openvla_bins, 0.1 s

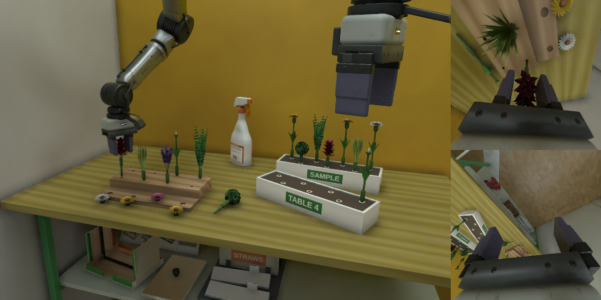R 187 -66 464, -1 96 28, -63 22 -74, 94. L -332 -3 1119, -1 96 28, -73 19 -65, 40. Base. Camera 454, 1 -96 -28

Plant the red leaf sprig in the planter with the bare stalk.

128 128 128 128 128 128 255 135 111 125 129 124 127 99 128 128 128
